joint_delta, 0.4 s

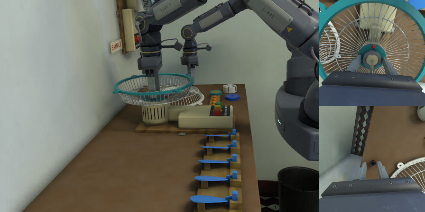R joints 48 47 33 73 -47 64 -25, 508 -475 34, 0 0 -100, -35 93 0, 32. L joints -23 55 -1 66 -19 69 34, 566 17 120, 0 0 -100, -5 100 0, 64. Torso joints 468. Base. Camera 311 1009 407, 23 -92 -31, -97 -21 -8

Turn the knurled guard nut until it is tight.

L500499500501500500499482 B500500500
